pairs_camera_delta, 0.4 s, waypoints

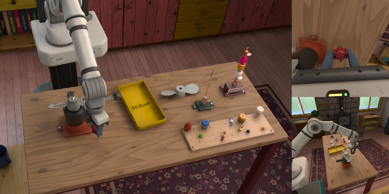R -189 123 1344, -7 68 73, 57 63 -53, 38. Camera 1176, 7 -68 -73

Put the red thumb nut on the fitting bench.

position x=+12 y=+49 z=+31 rotation rx=-1.0 ry=+10.6 rz=+11.3 grip=-37
